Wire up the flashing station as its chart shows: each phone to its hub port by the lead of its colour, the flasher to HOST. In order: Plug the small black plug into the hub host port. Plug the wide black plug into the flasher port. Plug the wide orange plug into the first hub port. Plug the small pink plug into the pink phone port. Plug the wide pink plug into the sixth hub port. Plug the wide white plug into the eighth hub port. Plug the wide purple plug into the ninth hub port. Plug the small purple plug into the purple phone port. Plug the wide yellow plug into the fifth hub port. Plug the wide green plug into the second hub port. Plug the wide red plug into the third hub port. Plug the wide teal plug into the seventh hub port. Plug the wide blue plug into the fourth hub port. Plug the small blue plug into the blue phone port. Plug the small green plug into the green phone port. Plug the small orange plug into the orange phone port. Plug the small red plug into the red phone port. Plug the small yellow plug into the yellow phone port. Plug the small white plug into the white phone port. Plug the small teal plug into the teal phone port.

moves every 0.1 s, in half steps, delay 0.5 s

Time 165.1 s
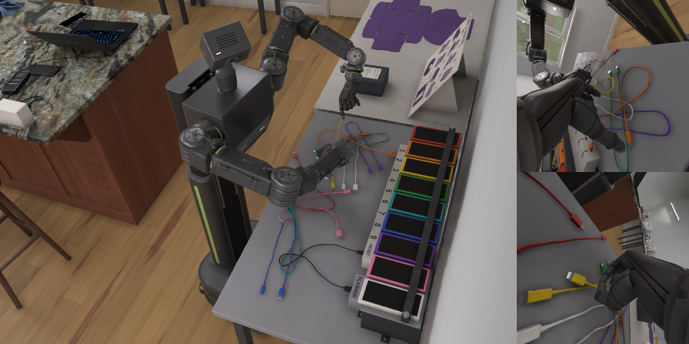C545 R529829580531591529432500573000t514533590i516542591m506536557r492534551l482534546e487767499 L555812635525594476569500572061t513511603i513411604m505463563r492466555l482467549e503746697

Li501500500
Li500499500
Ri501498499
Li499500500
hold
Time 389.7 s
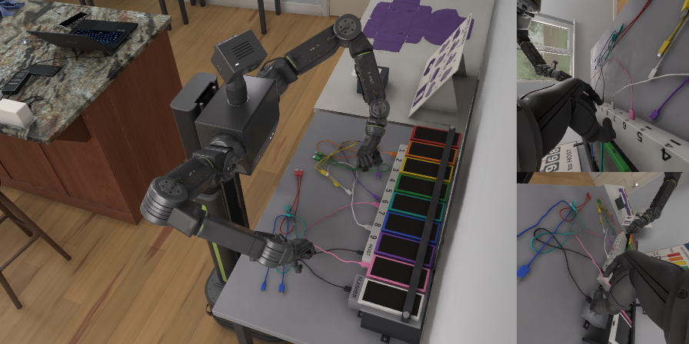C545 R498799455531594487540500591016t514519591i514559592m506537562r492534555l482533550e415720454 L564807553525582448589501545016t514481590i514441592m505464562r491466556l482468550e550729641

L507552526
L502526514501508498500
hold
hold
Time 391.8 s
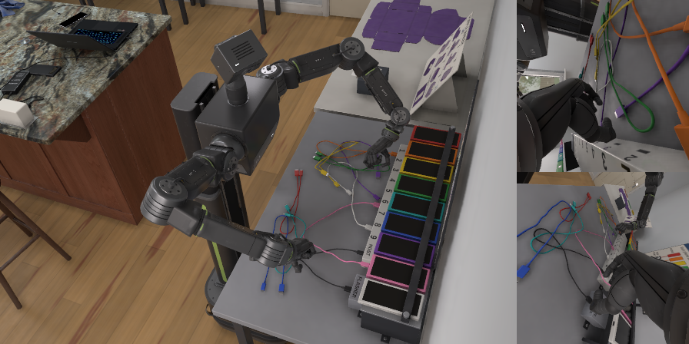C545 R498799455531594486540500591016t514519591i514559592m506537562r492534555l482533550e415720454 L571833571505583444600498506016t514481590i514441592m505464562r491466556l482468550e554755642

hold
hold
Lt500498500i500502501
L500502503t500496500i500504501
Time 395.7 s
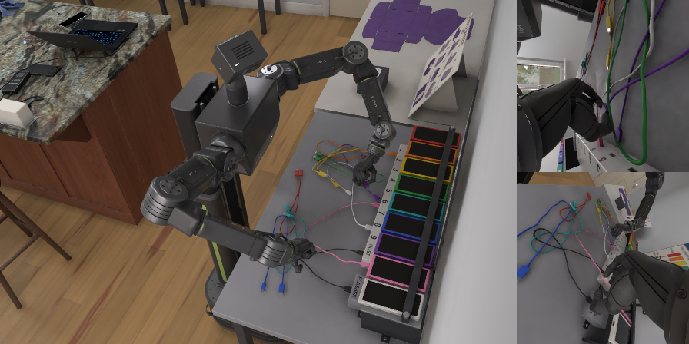C545 R498799455531594486540500591016t514519591i514559592m506537562r492534555l482533550e415720454 L556830550515581443597499524005t515473591i515449593m506462552r491464546l482464542e556753637

L448502388492450497500t504474481i506525479
L462512386494450495500
L475522386492452494500
L487530390493454492500e476532372
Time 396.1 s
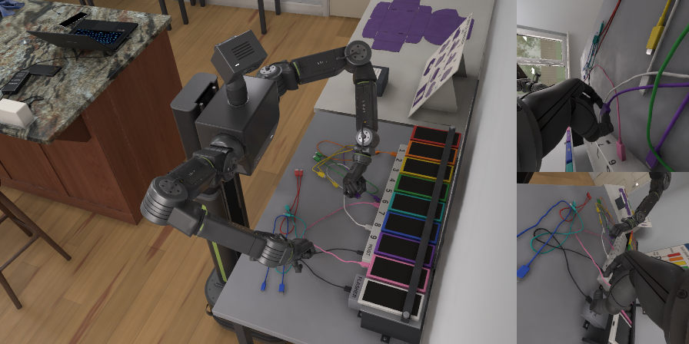C545 R498799455531594486540500591016t514519591i514559592m506537562r492534555l482533550e415720454 L546827533530579447587500549005t515473591i515449593m506462552r491463546l481464542e558746624

L501530402495462493500e480558406
L513530419497468495500e485566435
L526522441e492558465
L534516463e499546492
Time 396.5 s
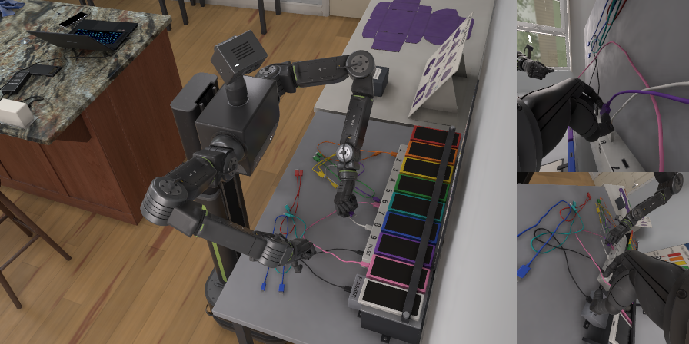C545 R498799455531594486540500591016t514519591i514559592m506537562r492534555l482533550e415720454 L540829514545577455570500571004t515473591i515449593m506462553r491463546l481464542e556742599

L528508481498496499500e502532501
hold
L506500499t501475482i506525480
Lt500479487i505521485m500500499
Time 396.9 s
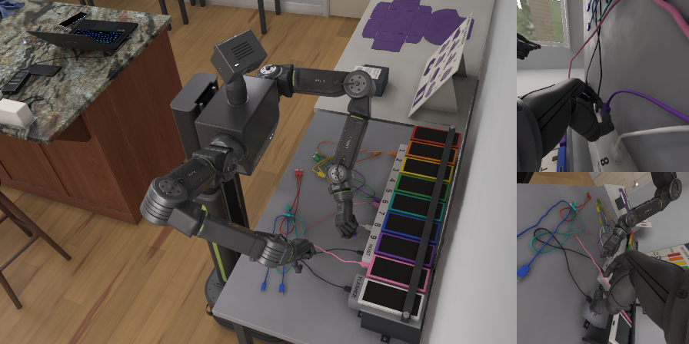C545 R498799455531594486540500591016t514519591i514559592m506537562r492534555l482533550e416719453 L541833499555575463556500583004t516472591i515449593m506462553r491463546l481464542e554750586

Lt500484490i504518488m500499498r500499499l500500499
Lt500487493i503515491m500500499r500500499
Ll500501500
Lr500500501
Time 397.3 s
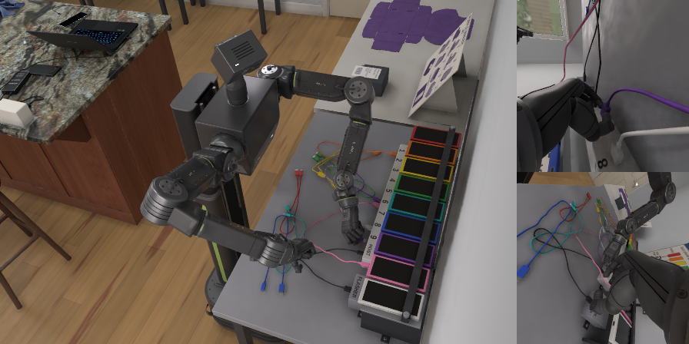C545 R498799455531594487540500591016t514519591i514559592m506537562r492534555l482533550e415720454 L545835496556574464554500584004t516472591i515449593m506462553r491463546l481464542e554754586

hold
hold
hold
hold
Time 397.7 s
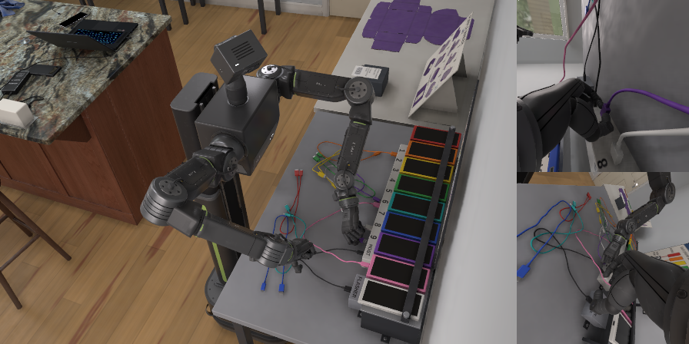C545 R498799455531594487540500591016t514519591i514559592m506537562r492534555l482533550e415720454 L545835496556574464554500584005t515473591i515449593m506462551r491463546l481464541e554754586

L506498499502500501500
L511498499503500502500e501498498
L512496497503500502500
L510498500e500506503
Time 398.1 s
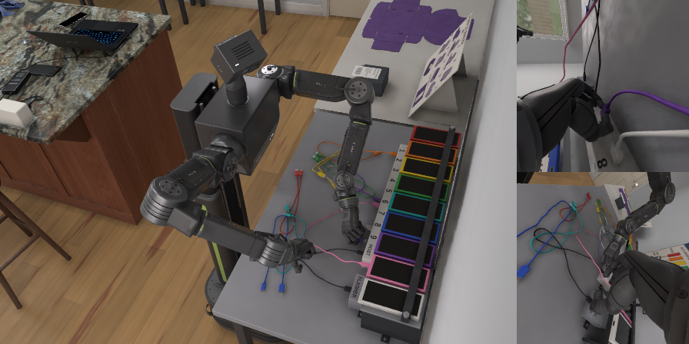C545 R498799455531594487540500591016t514519591i514559592m506537562r492534555l482533550e415720454 L545835496556574464554500584005t514473591i515449593m506462552r491463547l481465542e554754586

L507498501e502510507
L505500504e502512504
L505500504500498503500e502510507
L506502505502496504500t502485492i503516490m500500501l501500501e502510507
L506502505504492508500t502482490i503518487e500504500
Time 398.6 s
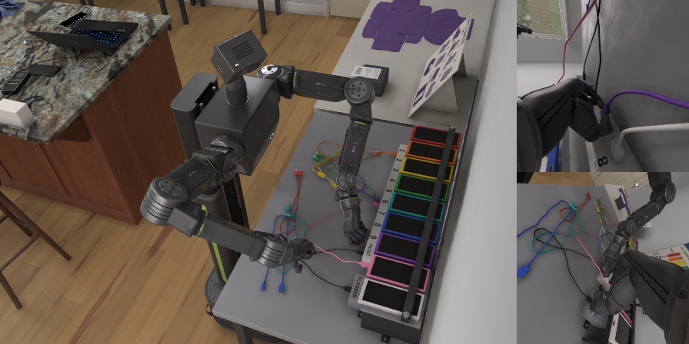C545 R498799455531594487540500591016t514519591i514559592m506537562r492534555l482533550e415720454 L547835496555576465554499584005t514473591i515449593m506462552r491463547l481465542e554754586

L506502505509488512500t502480488i504520485e497492490
Re500502500 L506496499516486512500t503478486i505522483e488468470
L505492494523484510500t504476484i505524480e479450453
L506488492519488508500t505474482i506526478e479454456
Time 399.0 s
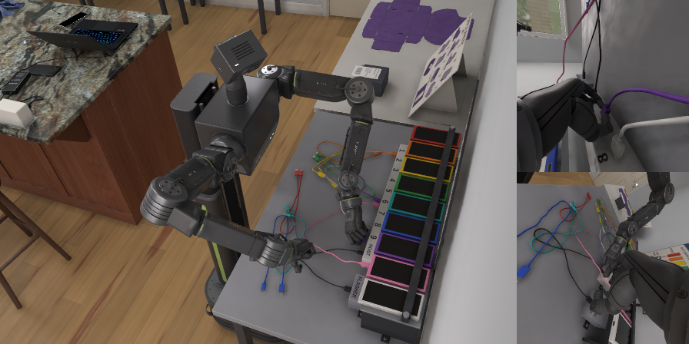C545 R498799455531594487540500591016t514519591i514559592m506537562r492534555l482533550e416720454 L547835496555576465554500584005t514473591i515449593m506462552r491463547l481465542e554756588

L506488492509492505500e489480476
L507498495494496508500e509532517
L510506497479498511500t502474481e522574553
L511508499e519572550
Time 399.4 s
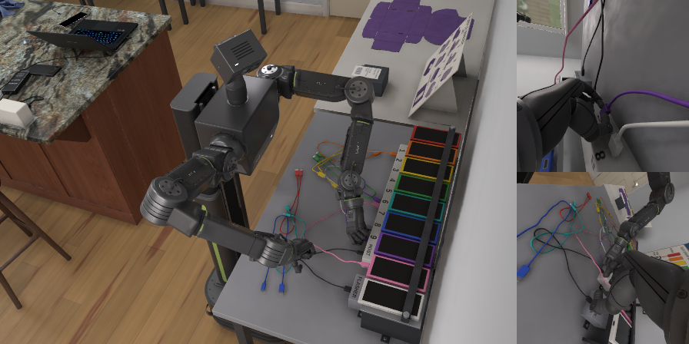C545 R498799455531594486540500591016t514519591i514559592m506537562r492534555l482533550e416720454 L548835496552581473549498587005t514473591i515449593m506462552r491463547l482465543e553752584

Le509542527
L511498496507500495500e496490489
Re501502498 L511494496519500489500e487458462
L512496494515500491500e491468470
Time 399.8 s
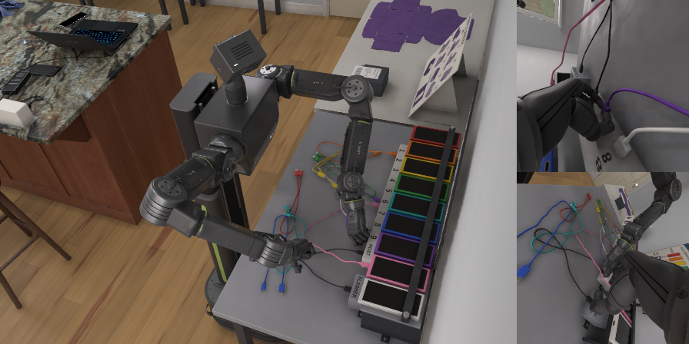C545 R498799455531594487540500591016t514519591i514559592m506537562r492534555l482533550e416720454 L548834495549584479545496589005t517473591i515450593m506462552r491463547l482465543e553754585

L511502496504500498500
L511504499496498502500
hold
hold
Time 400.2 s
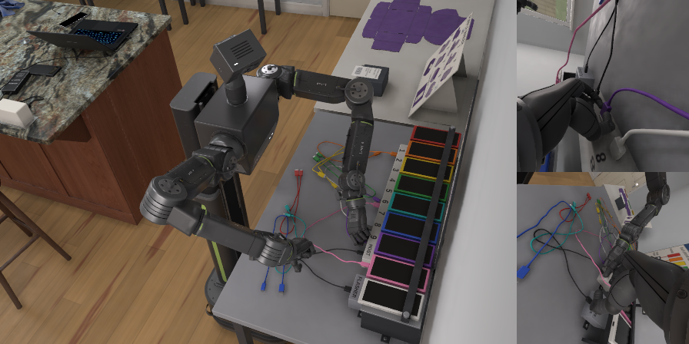C545 R498799455531594486540500591016t514519591i514559592m506537562r492534555l482533550e416720453 L548834495548584475545501589004t518473591i515449593m506462552r491463547l482465543e554756586

Lt498474481
hold
hold
L507502498t498485492i503515491
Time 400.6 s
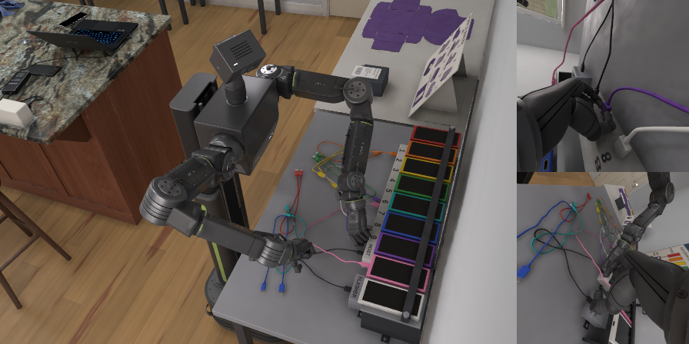C545 R498799455531594486540500591016t514519591i514559592m506537562r492534555l482533550e416720453 L549834495549584478545497589004t519473591i515449593m506462552r491463547l482465543e554756586

L504500498t501500500i500501500e500508500
L501500498t500501500i500499500e500510503
L497500500t500502500i499498500e503516510
L487502507499498502500t499502500i499497500
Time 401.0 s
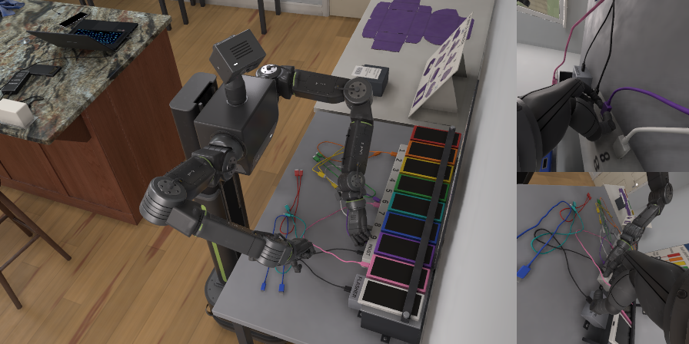C545 R497799455531594486540500591016t514519591i514559592m506537562r492534555l482533550e416720453 L549834495549584478545498589004t518473591i515449593m506462552r491463547l482465543e554757586

L476502511497496500500t499502500i499497500
L470502515496492502500t498507499i499493499m500501504r500502502l500500502
L470502515496492502500t497506500m500502506r500501502l500501503
L481502511t497503500m500502506r500501504l500502505
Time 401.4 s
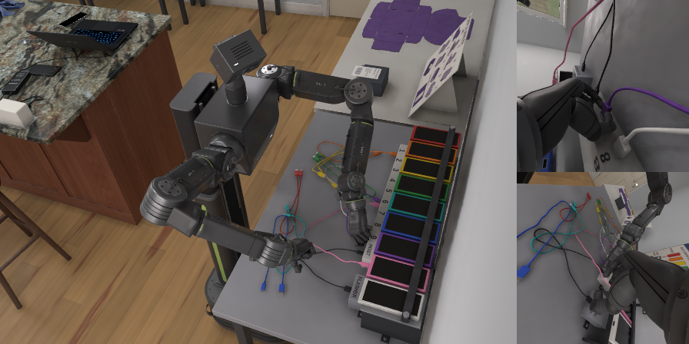C545 R498799455531594487540500591016t514519591i514559592m506537562r492534555l482533550e416720453 L549834494549584478545498589006t519474591i515449593m506462552r491463547l482465543e554758587

Lm500500505r501503504
Lt498499500m500499504r500502504l500500503
L498500503r500501504l501500501
Ll501500501
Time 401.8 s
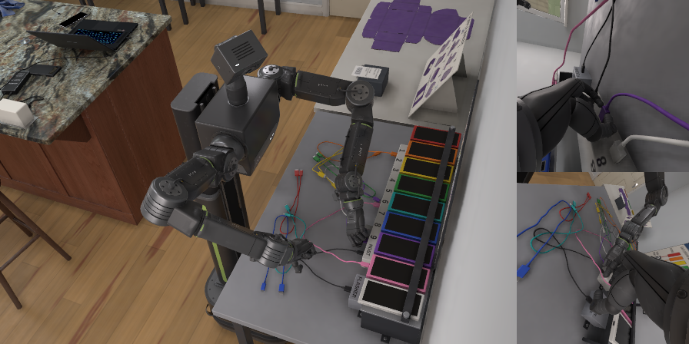C545 R498799455531594487540500591016t514519591i514559592m506537562r492534555l482533550e415720454 L546835496549584478542499591014t517479590i514443592m506463554r491464548l482465544e555763590

Ll501500501
Lm500500501l500500501
Lt500497500i500503500l500500501
Lt501495500i501505500
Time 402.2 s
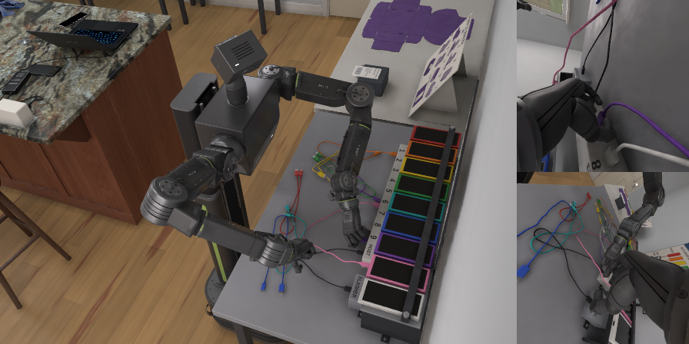C545 R498799455531594487540500591016t514519591i514559592m506537562r492534555l482533550e415720454 L544835497549584478540500591016t514481591i514441592m506463561r492467553l481467548e555764590

Li501505500
L499498504i501505500
Li500505500
Lt500499500i500505500
Lt500498500i501505500
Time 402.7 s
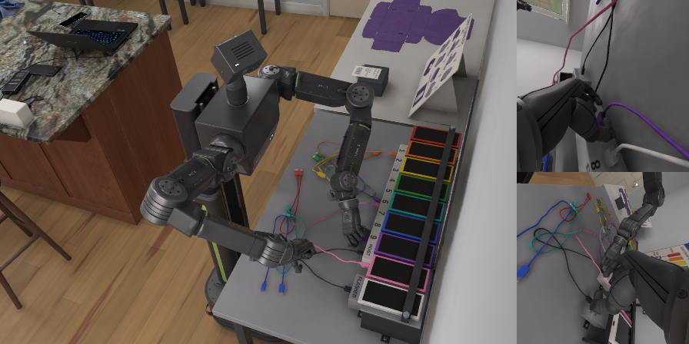C545 R498799455531594487540500591016t514519591i514559592m506537562r492534555l482533550e415720454 L544835497549584478541500591013t514478591i514443592m506463562r492466555l482467550e555764590

L499498502t500497500i501505500
Lt500496500i501505500
Li500505500
Lt500496500i500504500
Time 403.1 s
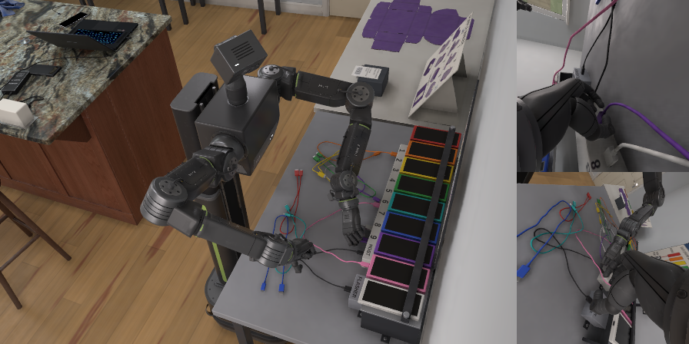C545 R498799455531594487540500591016t514519591i514559592m506537562r492534555l482533550e415720454 L544835497549584478541500591007t515475591i515449592m506463563r492466555l482467550e555764591

Lt500496500i500503499
Lt500497498i501504497
Lt501490494i502510493m500500498r500500498l500500498
Lt502484490i504515488m500500497l501500498
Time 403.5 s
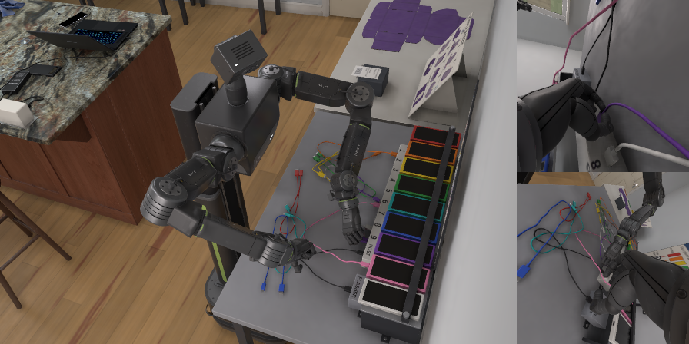C545 R498799455531594487540500591016t514519591i514559592m506537562r492534555l482533550e415720454 L544835497549584478541500591000t515472591i516455592m506463563r492466555l482467550e555764590

Lt502483490i504516488r500500497
Lt502486492i503514490m500500497l501499498
Lt501491495i502510494m500500497r500500498
Lt501493497i502508496r500500498l500500498
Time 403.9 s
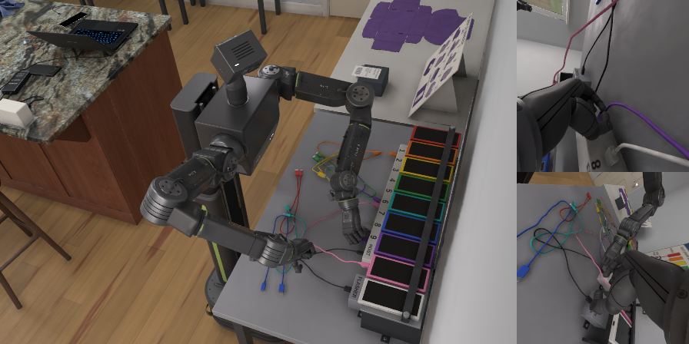C545 R498799455531594487540500591016t514519591i514559592m506537562r492534555l482533550e415720454 L544835497549584478541500591000t515470590i516456592m506463562r492466555l482467549e555764590

Lm500500497r500500498l500500498
Li502508495r500500498
Lt501492496m500500498r500500498l500500498
Lm500500498r500499498
hold
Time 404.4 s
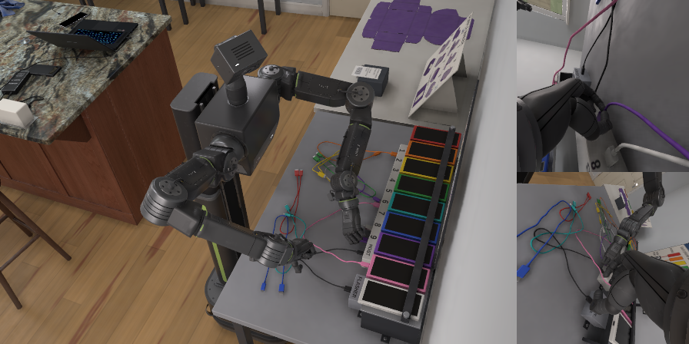C545 R498799455531594487540500591016t514519591i514559592m506537562r492534555l482533550e415720454 L544835497549584478541500591000t515470590i516457592m506463557r492466551l482466546e555764590

hold
L500498500m500499498r500499499l500499499
L501496498
L505494497
L509492495t501491496i502509494r500499499l500499500
L512492494t501489495i503510493
L514496496t501487494i503512492
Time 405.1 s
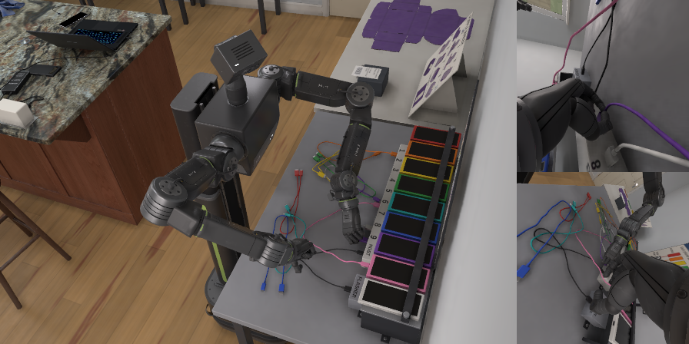C545 R498799455531594487540500591016t514519591i514559592m506537562r492534555l482533550e415720454 L544835497549584478541500591000t515470590i516457592m506463554r492466548l482466544e555764590

L515502497t500486492i503513490
L517508495t500484492i503514489
L518508496t501483491i504516488
L520504498
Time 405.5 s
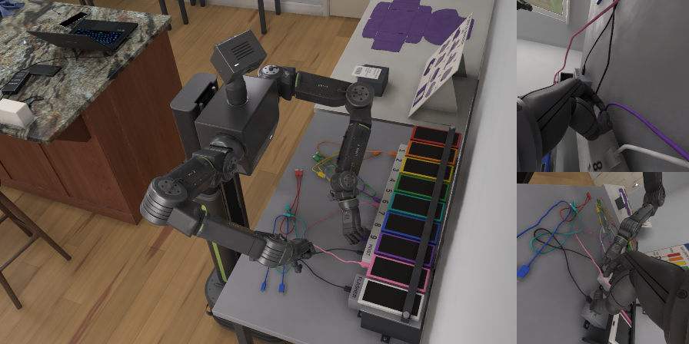C545 R498799455531594486540500591016t514519591i514559592m506537562r492534555l482533550e416720454 L544834496549585478541500591000t516470590i516457592m506462552r492464547l482465543e555763590

L516498500t500484491
L514490501
L514492501
L514498501
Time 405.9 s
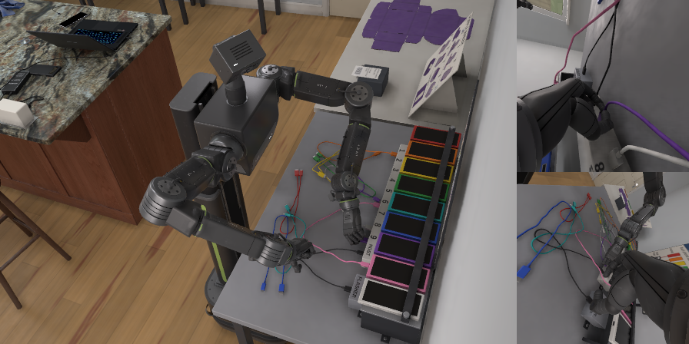C545 R497799455531594486540500591016t514519591i514559592m506537562r492534555l482533550e416720453 L544835495549585478541500591000t517469589i516457591m506462552r492464547l482465543e554763589

hold
hold
hold
L507498501i504515488
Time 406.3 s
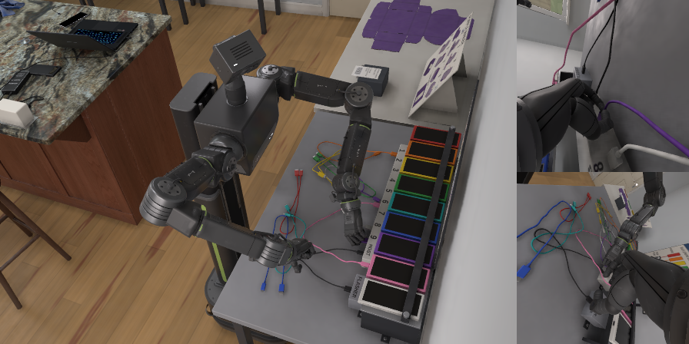C545 R497799455531594487540500591016t514519591i514559592m506537562r492534555l482533550e416720453 L545835495549585478541500591000t517469589i516457592m506462552r492464547l482465543e554763589

L500500500500500500500t499490495i502509493m500501502r500501501l500500501
L497500500t498500499i500496498m500501505r500501503l500501503
L494496501t497508502i498487500m499501508r500502507l500502504
L485482506t497510503i498486501m499500505l501502505
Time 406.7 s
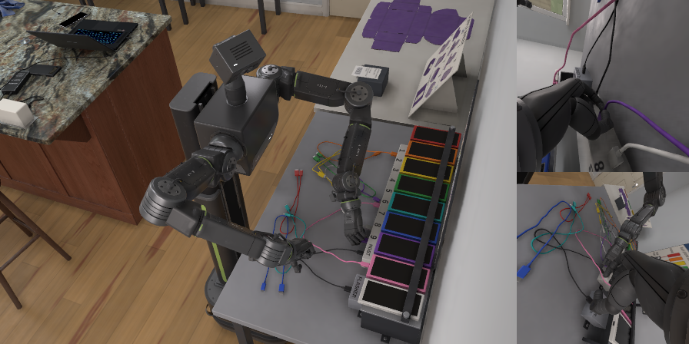C545 R497799455531594486540500591016t514519591i514559592m506537562r492534555l482533550e416720453 L545835495549585478541500591000t517469589i516457592m506462552r492464547l482465543e554763589

L474464510t497510503i498489501l501501504
L464440517t498506500i499496500m500500502r500500502l501501502
L461420520t500501499m500500503r500500502l500500501e507444511
Re501500498 L465418518l500500501e505438507
L472430516e502440504
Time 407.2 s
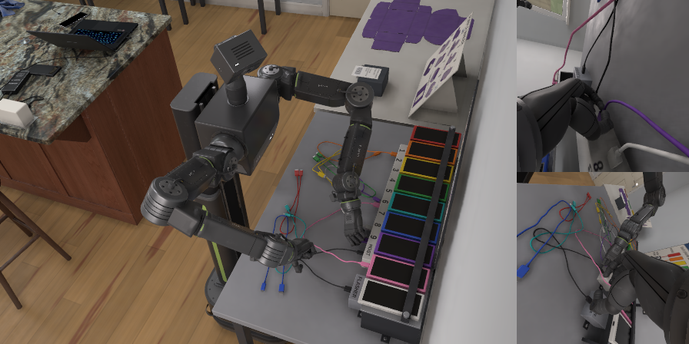C545 R498799455531594487540500591016t514519591i514559592m506537562r492534555l482533550e416720454 L545835495548585478541500591003t516472590i515450591m505463558r492466552l481466546e555763589

L479446511t500499500e500456503
L483452509
L470442515
L457428522
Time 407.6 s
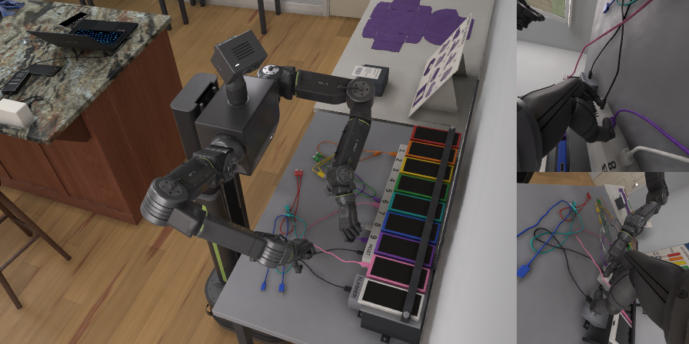C545 R498799455531594487540500591016t514519591i514559592m506537562r492534555l482533550e416720454 L539825497549585478541500591014t514479591i514443591m505463561r492466555l482467549e556756591

L445430528
L442444528
L451464523e494472495
L458478521
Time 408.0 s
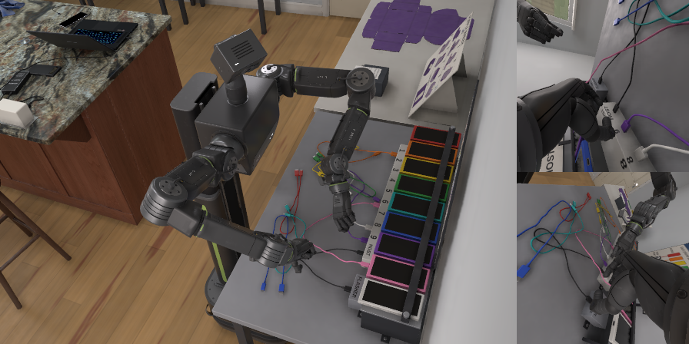C545 R498800455531594487540500591016t514519591i514559592m506537562r492534555l482533550e416720453 L536816499549585478541500591013t514478591i514443591m505463562r492466556l482467550e556749592

L450482524
L435482531
L432492531
L441504527
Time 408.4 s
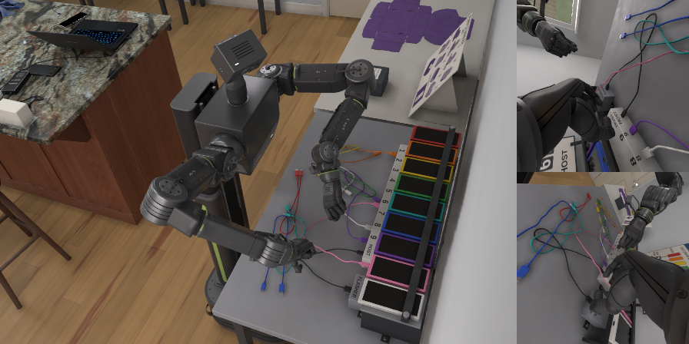C545 R498799455531594487540500591016t514519591i514559592m506537562r492534555l482533550e416720453 L527805503549585478541500591013t514478591i514443591m505463562r492466556l482467550e555742593

L462510519
L481506511
hold
hold
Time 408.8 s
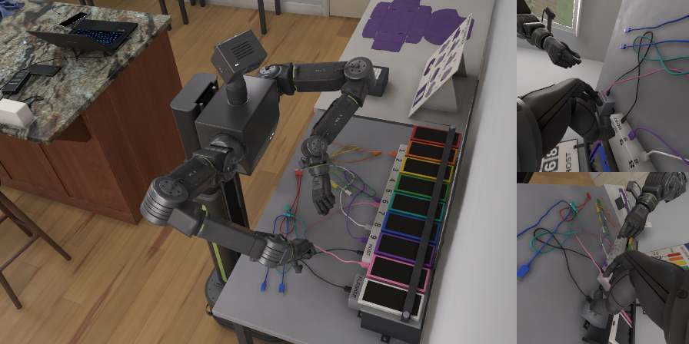C545 R498799455531594487540500591016t514519591i514559592m506537562r492534555l482533550e416720454 L519802507549585478541500591013t514478591i514443591m505463562r492466556l482467550e554741591

hold
hold
L504500508503502500500
L518502522507502501500e511500529
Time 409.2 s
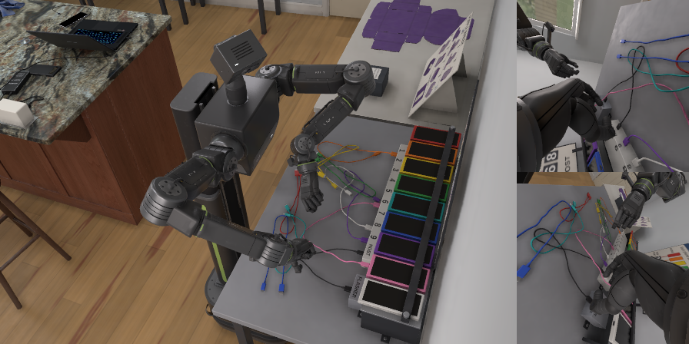C545 R498799455531594487540500591016t514519591i514559592m506537562r492534555l482533550e416720454 L513803509549585478541500591013t514478591i514443591m505463562r492466556l482467550e554743589

L537504544513506500500e520510559
L554508570519510502500e525522591
L564508596523516506500e526530625
L567510616524520511500e520536653
L562506628519526515500e505540672
